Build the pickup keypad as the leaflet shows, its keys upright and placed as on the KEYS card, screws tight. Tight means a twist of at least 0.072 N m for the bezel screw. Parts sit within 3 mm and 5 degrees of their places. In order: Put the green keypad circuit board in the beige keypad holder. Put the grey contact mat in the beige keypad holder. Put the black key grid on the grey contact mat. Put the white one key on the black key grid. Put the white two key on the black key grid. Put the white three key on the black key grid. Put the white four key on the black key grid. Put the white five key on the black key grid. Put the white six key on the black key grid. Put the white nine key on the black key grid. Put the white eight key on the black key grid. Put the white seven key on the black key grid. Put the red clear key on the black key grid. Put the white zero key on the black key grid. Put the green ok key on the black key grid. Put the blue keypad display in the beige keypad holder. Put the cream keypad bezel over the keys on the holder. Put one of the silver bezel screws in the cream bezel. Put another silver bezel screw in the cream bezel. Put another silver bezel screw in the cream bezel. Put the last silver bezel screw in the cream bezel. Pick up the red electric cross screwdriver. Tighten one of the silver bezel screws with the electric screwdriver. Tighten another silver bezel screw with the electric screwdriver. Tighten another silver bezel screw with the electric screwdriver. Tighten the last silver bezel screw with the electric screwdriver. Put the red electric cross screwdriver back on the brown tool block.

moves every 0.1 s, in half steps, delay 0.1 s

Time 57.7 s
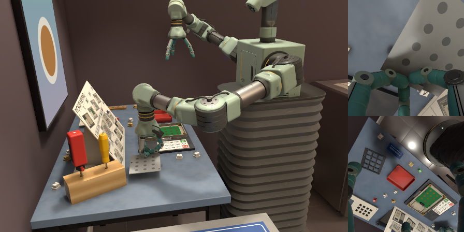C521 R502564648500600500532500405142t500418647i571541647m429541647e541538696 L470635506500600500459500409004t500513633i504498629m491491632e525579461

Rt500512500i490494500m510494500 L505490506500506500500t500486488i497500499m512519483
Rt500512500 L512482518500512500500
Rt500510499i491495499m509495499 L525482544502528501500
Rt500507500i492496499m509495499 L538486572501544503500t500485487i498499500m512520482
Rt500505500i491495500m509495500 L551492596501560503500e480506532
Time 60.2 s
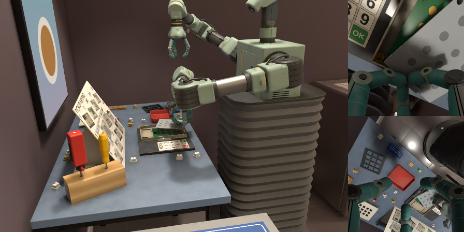C521 R502564648500600500532500405051t500466646i529517646m471517647e541538696 L504635574496600504406494533005t500513631i506496631m494491631e510575501

hold
R502498494
hold
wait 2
L501500498501492498500
R504496498 L501502498501484496500
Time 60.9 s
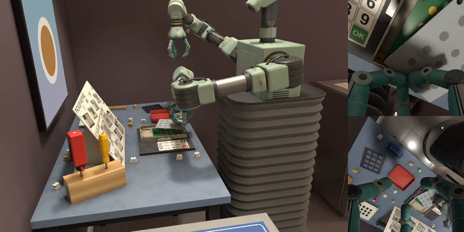C521 R502564647500600500532500405052t500466646i529517646m470517647e541538696 L504635574496600504406495533005t500513631i506496631m494491631e510576501

L503504499500476493500
L503504499500474493500
L503504499500474493500e504524508
L502504501500474493500
L503504499500474493500
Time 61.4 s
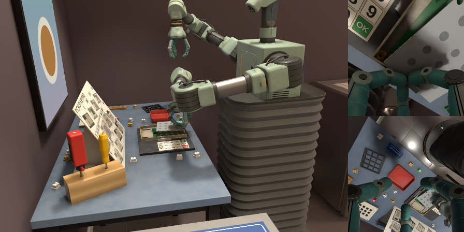C521 R502564647500600500532500405052t500466646i529517646m470517647e541537696 L504636574500600504401499517005t500513631i506496631m494491631e510578502

L502504501500476493500
hold
L501500498499492497500t500484486i498500500m508520485
hold
hold
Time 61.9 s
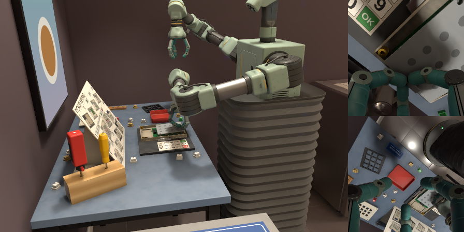C521 R502564647500600500532500405052t500466646i529517646m470517647e541537696 L504637574504600504400503504005t500513631i507496631m494491631e511581502

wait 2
L503496499500498500500
L503502499
L503506499
L504512498
L504512498
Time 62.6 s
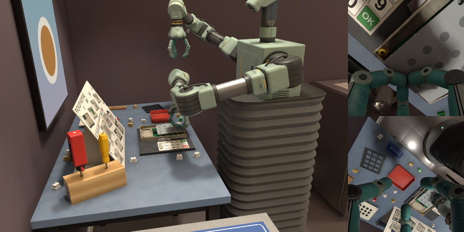C521 R502564647500600500532500405052t500466646i529517646m470517647e541537696 L504638574504600504400504503005t500512631i507496631m494491631e511582502

hold
hold
L501500498
hold
hold
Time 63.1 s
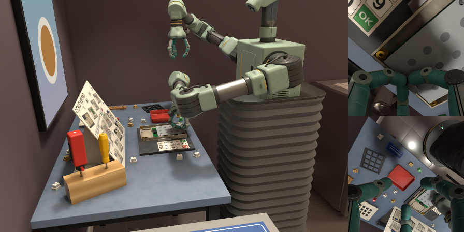C521 R502564647500600500532500405052t500466646i529517646m470517647e541537696 L504640574504600504400504503005t500512631i507496631m494491631e511583502

hold
Lt500492493i499500500m505511493
Lt500500501i499500500m501500500
Lt500502500i501499500m499499500
Lt500503500i503498500m497498500
Lt500504499i504498500m496498500
Lt500505500i507496500m493498500
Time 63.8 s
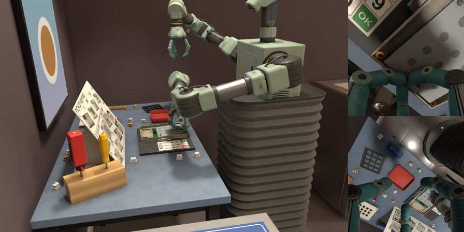C521 R502564647500600500532500405052t500466646i529517646m470517647e541537696 L504640574504600504400504503008t500514632i508495631m493490631e511583502

Lt500503501i507496501m493500501
Lt500502501m494501501
Lm496502501
Li503499501
L504490498
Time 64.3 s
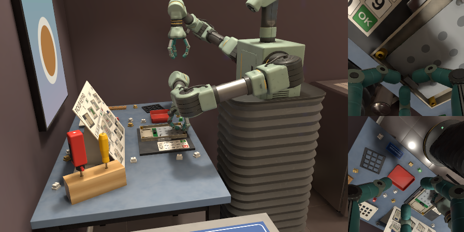C521 R502564647500600500532500405052t500466646i529517646m470517647e541537696 L504640574504600504400504503021t500519632i515491632m485490632e511583502

L504476498i503499501
L504460498i501499501
L501448498
L501454498i499500500
L503468499
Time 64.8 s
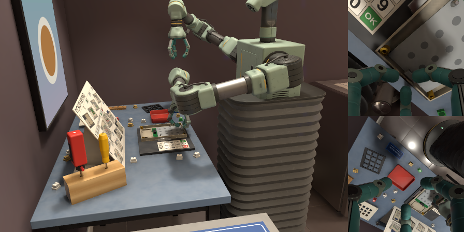C521 R502564647500600500532500405052t500466646i529517646m470517647e541537696 L504635574504600504400504503023t500519632i517490633m484490632e511580502

hold
hold
hold
hold
R492516504500486500500 L507492476500492500500
R478540511500470500500e502512504 L514486451500482500500
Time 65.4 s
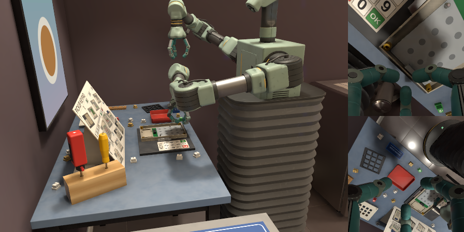C521 R502564647500600500532500405052t500466646i529517646m470517647e541538696 L504631574504600504400504503022t500519632i517490633m484490632e510577502

R458570522500448500500 L521476417497470501500
R446590529500434500500 L528470396497460501500
R437602535500424500500 L532464379496454499500
R435608538499422502500 L536464374497450498500
R435608538501420503500 L534462373497450498500
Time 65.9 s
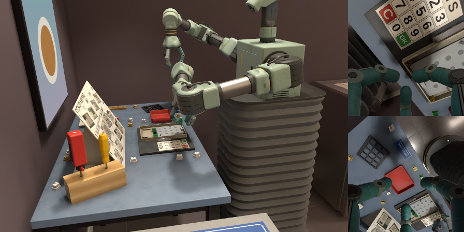C521 R493579652501600500563499422052t500466646i529517646m470517647e541543697 L508627558503600503402503482022t500519632i516490633m484490632e513576487

R437610539501420503500 L534464373498450499500
R435608538501420503500 L535464371498450499500e559494390
R434610539501420503500 L535464371497450501500
R434608539501420503500 L537464372496450499500
R434608539501420503500 L534462373496450499500
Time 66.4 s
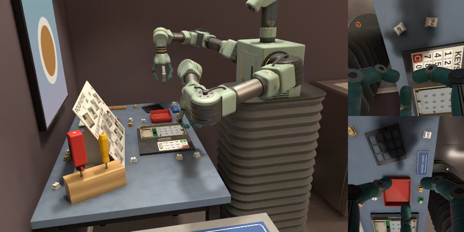C521 R478604661501600500597499475052t500466646i530517646m470517647e538551697 L515619529502600503416503445022t500519632i516490633m484490632e526574457

R435608538501420503500 L534462373497452498500
R436606536499422502500 L534464373498452499500
R445590530501432503500 L534464373498452499500
R456570525501446503500 L537464372497450501500
R474540513501468503500 L537464372497450501500
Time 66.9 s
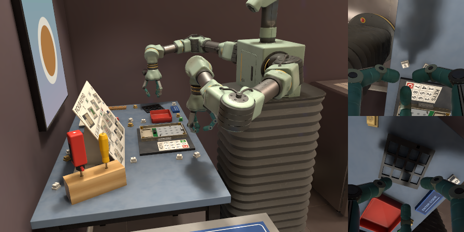C521 R466625669501600500597499524052t500466646i530517646m470517647e531556693 L520612505501600502438502422022t500519632i516490633m484490632e542570440

R488518506501484503500 L537464372497450501500
L534462373497450501500
L534462373497450501500
L533462375497450501500
L532466379497452501500
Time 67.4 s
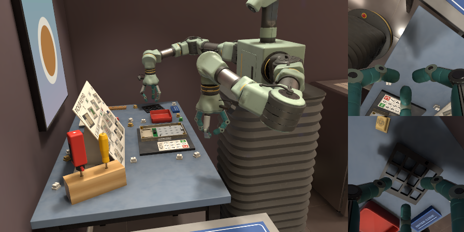C521 R462630671500600500592500538052t500466646i530517646m470517647e529558692 L527604476500600501473501404022t500519632i516490633m484490632e573563423

L528470396499460502500
L524476419499468502500
L517486451
L509492477498490499500
hold
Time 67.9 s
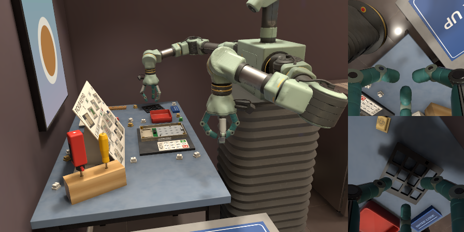C521 R462630671500600500592500538052t500466646i530517646m470517647e529558692 L532600458499600501497500400022t500519632i516490633m484490632e588560420

hold
hold
hold
hold
hold
R502496501 L503498502
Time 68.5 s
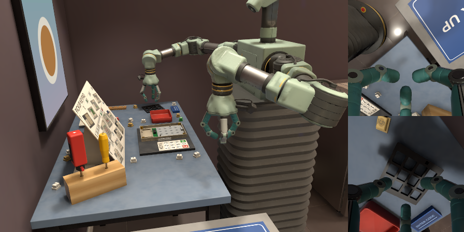C521 R462630671500600500592500538052t500466646i530517646m470517647e529558692 L532599457500600500499500400022t500519632i516490633m484490632e588560420

hold
hold
L502500501
hold
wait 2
R502514501
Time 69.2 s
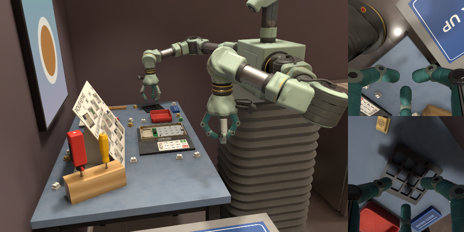C521 R462630671500600500592500538052t500466646i530517646m470517647e529558692 L532600458500600500499500400022t500519632i516490633m484490632e588560420

R502530501
R502550501
R502560501
R502556501500500500500
R503544499
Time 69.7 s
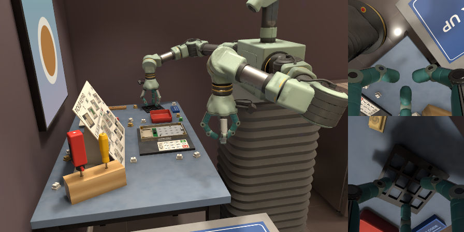C521 R462638671500600500592500538052t500466646i530517646m470517647e528561691 L532600458500600500499500400022t500519632i516490633m484490632e588560420

R503524499
hold
hold
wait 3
Rt500504500i497498500m504498500
Rt500511500i491494500m511494500
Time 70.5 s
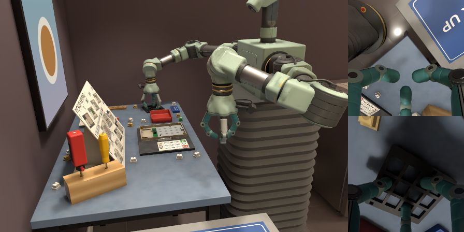C521 R462643671500600500592500538052t500466646i530517646m470517647e527564690 L532600458500600500499500400022t500519632i516490633m484490632e588560420

Rt500511500i491494500
Rt500501500i494496501m503498500
Rt500505497i495497497m506496496
Rt500511495i488492494m513491493
Rt500516493i484490491m519489490
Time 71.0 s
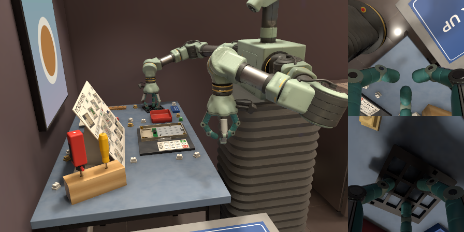C521 R462643671500600500592500538041t500471647i524514647m475515647e527564690 L532600458500600500499500400022t500519632i516490633m484490632e588560420

Rt500515494m517489491
Rt500516494i485490493m517489492
Rt500509498i491493497m510492497
Ri489494496m512494496
Rt500507498i488494495m513493495
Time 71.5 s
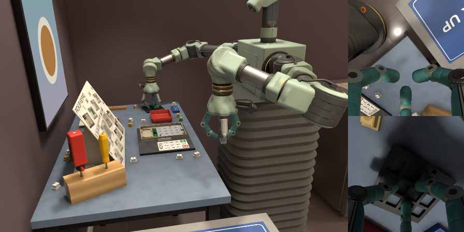C521 R462642671499600500592501538032t500478645i522512645m479512645e527563691 L532600458500600500499500400022t500519632i516490633m484490632e588560420

R502500501t500508497i487493494m514492494
R502482501t500509496i486492493m515492493
R502462497t500510496i485492493m516491492
R509448477500502500500
R517446451500504500500
R526460416500506500500
R533474389500508500500
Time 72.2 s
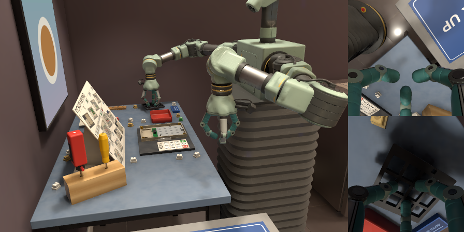C521 R463635667500600500593500537032t500477645i522512645m479512646e528560691 L532600458500600500499500400022t500519632i516490633m484490632e588560420

R536484370500508500500
R538490364501510498500
R541490363501510498500e453494458
R541490363498510499500
R541490363498510499500
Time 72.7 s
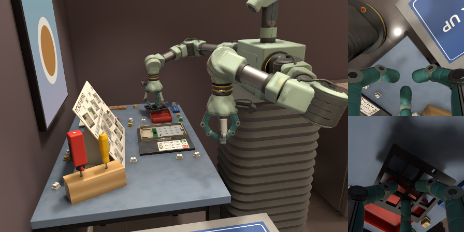C521 R469633643500600501595500531032t500477645i522512645m479512646e523560687 L532600458500600500499500400022t500519632i516490633m484490632e588560420

R540490365498510499500
R541492363500510500500
R540492365500508500500
R540492365500508500500
R540490365498510499500
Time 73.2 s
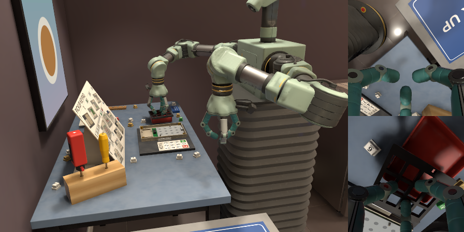C521 R477631614500600501597500525032t500477645i522512645m479512646e511560674 L532600458500600500499500400022t500519632i516490633m484490632e588560420

R540490365497510501500
R541490366497510501500
R539492374500508500500
R534496387500508500500
R523508421
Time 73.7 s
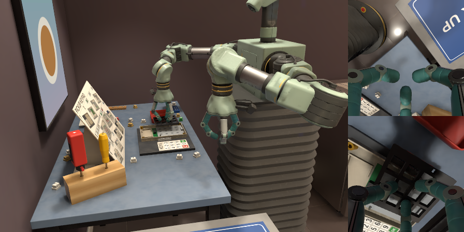C521 R484630585500600500598500518032t500477645i522512645m479512646e499562654 L532600458500600500499500400022t500519632i516490633m484490632e588560420

R515518454
R507518483 L502496504
hold
R503502502
hold
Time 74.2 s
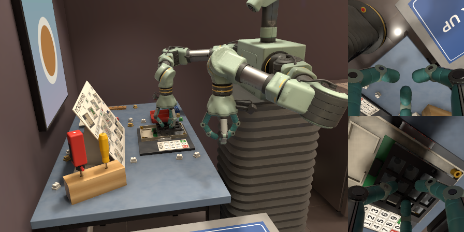C521 R487633574500600500599500516032t500477645i522512645m479512646e495565644 L532600457500600500499500400022t500519632i516490633m484490632e588560420

hold
R502498501
hold
R501498503
R499498504
hold
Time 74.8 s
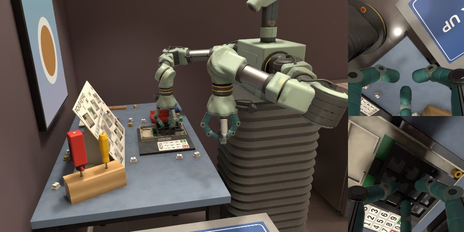C521 R487633574500600500599500516032t500477645i522512645m479512646e495565644 L532600457500600500499500400022t500519632i516490633m484490632e588560420

hold
hold
R502502504499502502500
R502506504
R502508504
R502508501499500502500
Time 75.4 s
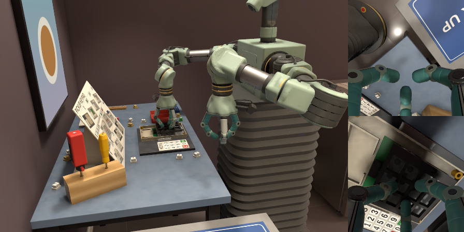C521 R487633575500600500599500515032t500477645i522512645m479512646e495566644 L532600457500600500499500400022t500519632i516490633m484490632e588560420

R502508501
R502510501
R503510502
R502510501
R502506501
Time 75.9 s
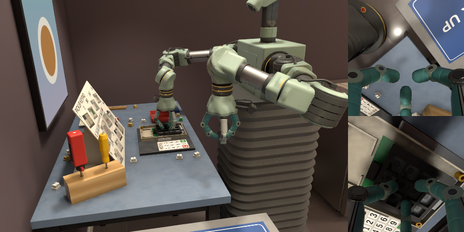C521 R487636575499600500599501515032t500477645i522512645m479512646e495567644 L532600457500600500499500400022t500519632i516490633m484490632e588560420

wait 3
Rt500506497i490494495m511494495
Rt500497500i499500499m501500499
Rt500490502i506504501m493504501
Rt500489502i507505501m492505501
Rt500489502i508506502m492505501
